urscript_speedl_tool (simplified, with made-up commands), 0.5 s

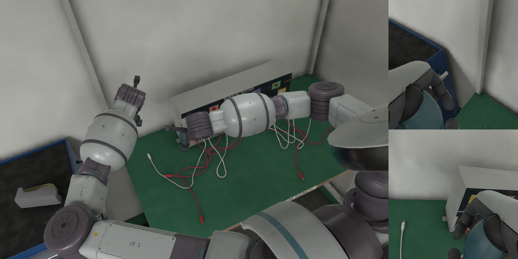R -125 991 853, -29 96 -4, 5 6 100, 7, tips 24 39 133, 26 78 135, 9 55 93. L -319 902 883, 24 92 30, 97 -22 -8, 7, tips 24 -39 133, 26 -78 136, 8 -55 93. Base. Camera 1190, -6 73 68, 100 8 0

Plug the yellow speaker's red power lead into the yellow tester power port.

right: speedl(in_tool([0.013, -0.010, 0.181, -0.02, 0.00, 0.02]), a=5)
right: rq_move(239)
right: set_thumb([0.000, 0.000, 0.000])
right: set_index([0.000, 0.000, 0.000])
right: set_middle([0.000, 0.000, 0.000])
left: speedl(in_tool([-0.045, -0.120, -0.059, 0.00, -0.10, 0.30]), a=5)
left: rq_move(241)
left: set_thumb([0.000, 0.000, 0.000])
left: set_index([0.000, 0.000, 0.000])
left: set_middle([0.000, 0.000, 0.000])
set_base([0.000, 0.000, 0.000])
